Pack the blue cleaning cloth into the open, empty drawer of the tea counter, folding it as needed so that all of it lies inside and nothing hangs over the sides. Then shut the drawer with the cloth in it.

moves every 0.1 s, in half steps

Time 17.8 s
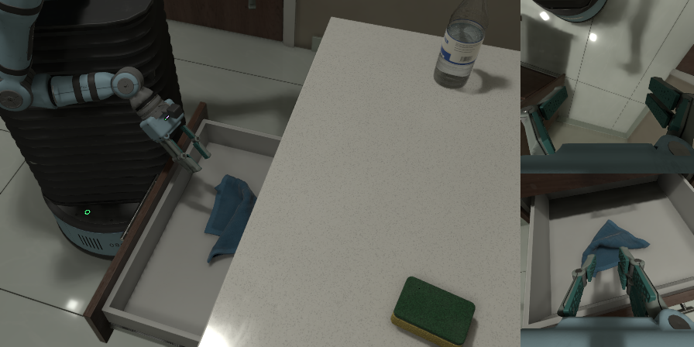C553 R460752449561570463447501415037e362706463 L490736585500600500494500600120e433697582

R405496540501464502471
R406502542501464502500
R412514543502464501500
R426528539503466503500
R447550533501470504500
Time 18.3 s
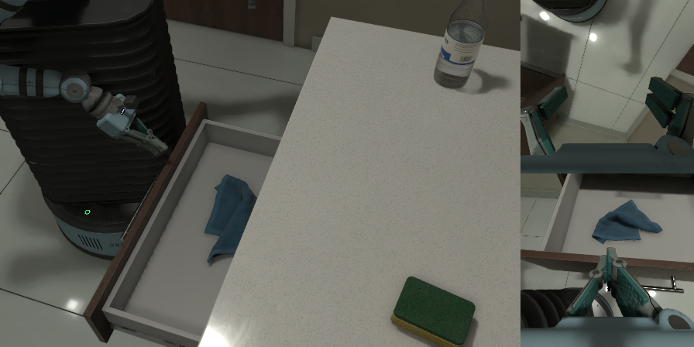C553 R434754461569572487480501402000e340690462 L490736585500600500494500600120e433697581

R470566525501474502500
R484570519502478501500
R495564512502482501500
R499546504501488502500
R501528502501492502500
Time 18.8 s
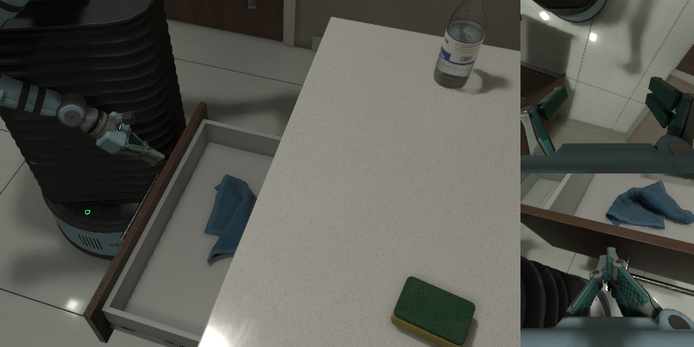C553 R431770465570572499497501400000e343693462 L490736585500600500494500600120e433697581

R499514502
hold
hold
hold
R506500498
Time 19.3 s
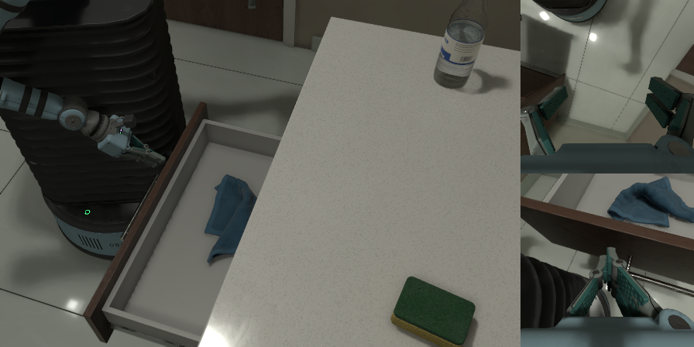C553 R430772466569572500499501400000e344693461 L490736585500600500494500600120e433697581

R512500497
R523500492
R536500488500502500500
R553500483500504500500
R571500479499506498500
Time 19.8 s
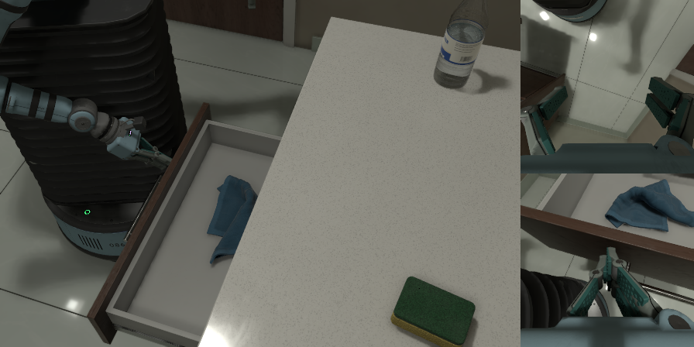C553 R438772463569572499498501400000e349697459 L490736585500600500494500600120e433697581

R582498475499508496500 L502500499
R588498474498510494500
R588498472498510494500
R590498471498510494500
R590498471498510494500
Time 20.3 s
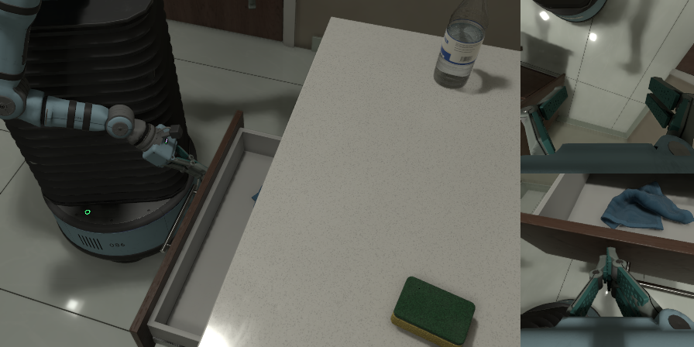C553 R462772456572569493489501401000e366707456 L490736585500600500494500600120e433697581

R588498474498510494500
R586496474498510494500
R588496474499512496500
R588498474497510497500
R588498474497510497500
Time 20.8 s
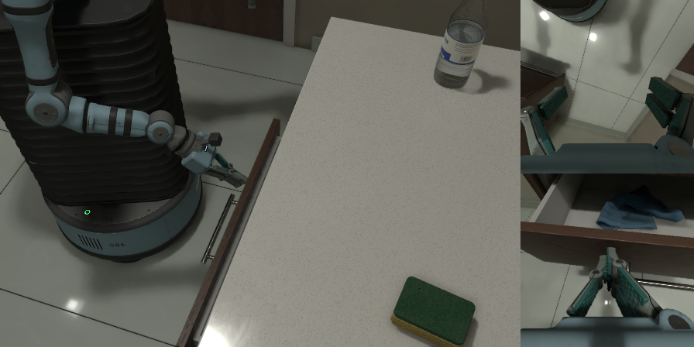C553 R486772448574566485480500402000e388712456 L490736585500600500494500600120e433697581

R586498474499510496500
R586498474499510496500
R586498474497510497500
R584498475497510497500
R577498477499510498500
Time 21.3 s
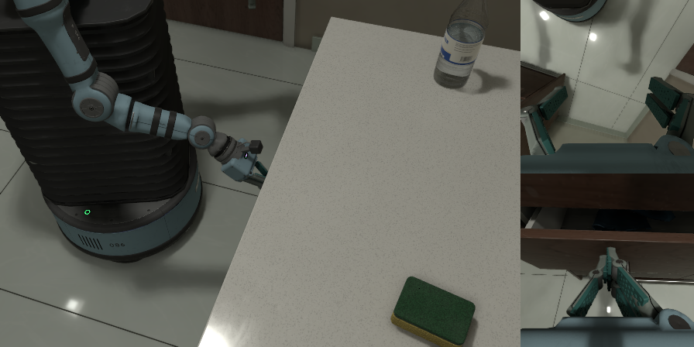C553 R510772441574563478471500404000e413710458 L490736585500600500494500600120e433697581

R562500483500508500500
R546500487
R531500492
R519500495
R510500497
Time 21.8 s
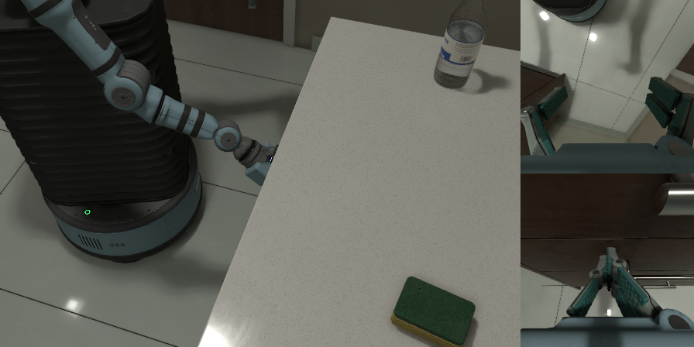C553 R522772437574563475468500405000e429703459 L491736585500600500494500600120e433697581

hold
R500500500
hold
hold
R490498503
R477494508
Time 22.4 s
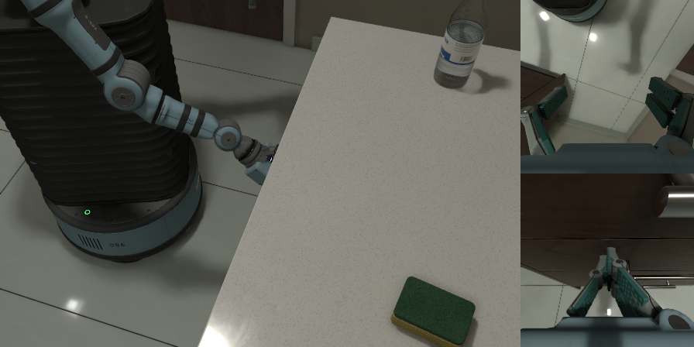C553 R521771438574563475468500405000e428704459 L491736585500600500494500600120e433697581

R458488514
R439484521499500498540
R424480525499500496540
R420478526499502496540
R421478524499502498540
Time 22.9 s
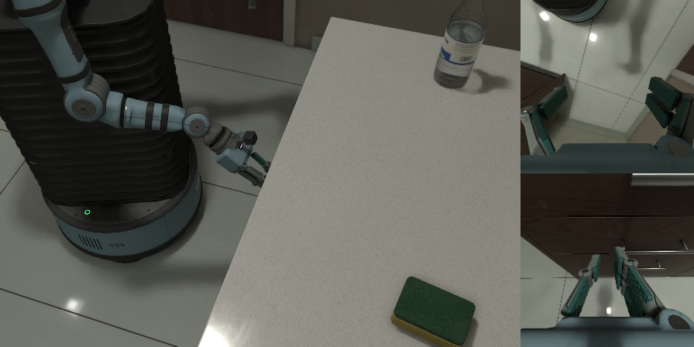C553 R502766444574562474467500406032e405712459 L491736585500600500494500600120e434697582

R433480520499500498540
R452488515499500498540
R472494510500500500540
R486496504500500500540
R496498501499500498529
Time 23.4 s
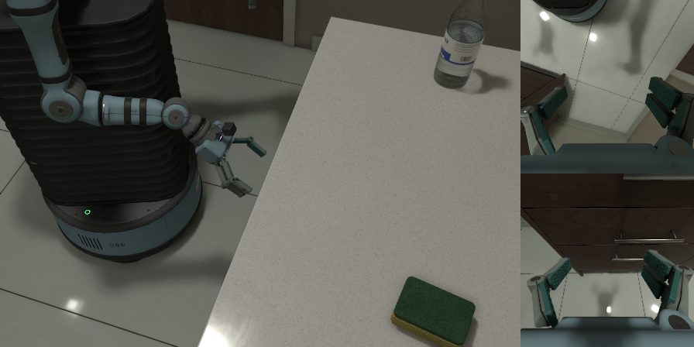C553 R493763447574562474467500406119e392713460 L491736585500600500494500600120e434697581

hold
R500500500500500500500
hold
hold
R500500500
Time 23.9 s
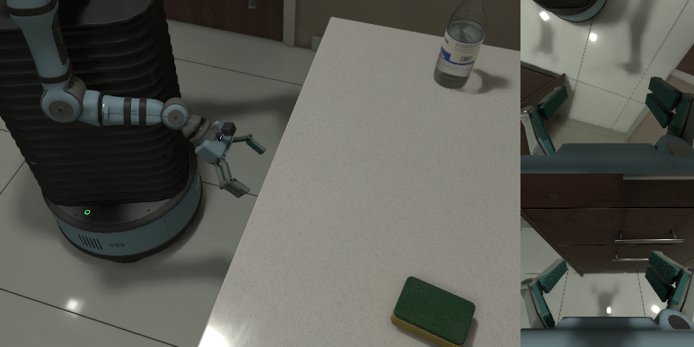C553 R493763447574561474467500406120e392713460 L491736585500600500494500600120e433697581

hold
hold
hold
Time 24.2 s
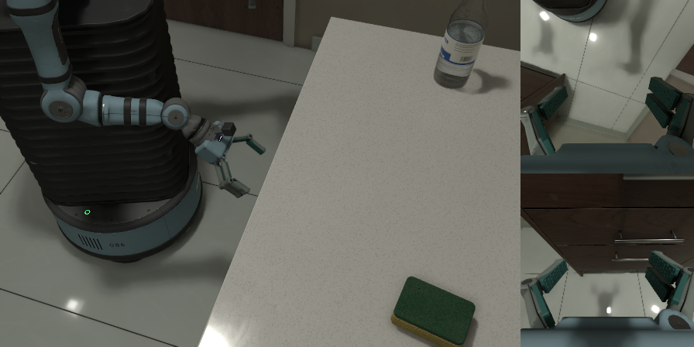C553 R493763447574561474467500406120e392713460 L491736585500600500494500600120e433697581

hold
hold
hold
hold
hold
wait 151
done
